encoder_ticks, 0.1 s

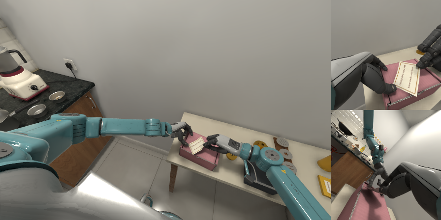R joints 31 23 -44 75 -63 51 90, 445 -2 939, 8 67 -74, 9 73 67, 0, tips 16 36 124, 17 46 124, 7 45 62. L joints 41 41 -74 96 23 -24 87, 471 78 893, 0 -65 -76, -100 2 -1, 32, tips 15 -14 125, 16 -79 125, 6 -43 74. Torso joints 412. Base. Camera 108 35 1468, 62 30 -73, 43 -90 0
2401,2306,1552,2901,1326,2631,3075,0,16,36,124,17,46,124,7,45,62,2515,2518,1208,3138,2309,1772,3034,32,15,-14,125,16,-79,125,6,-43,74,412,0,0,2048

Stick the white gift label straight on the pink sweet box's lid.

2400,2315,1555,2933,1327,2612,3099,0,19,52,118,20,34,117,7,45,62,2520,2515,1198,3129,2322,1770,3030,32,15,-14,125,13,-80,125,6,-44,74,411,0,0,2048
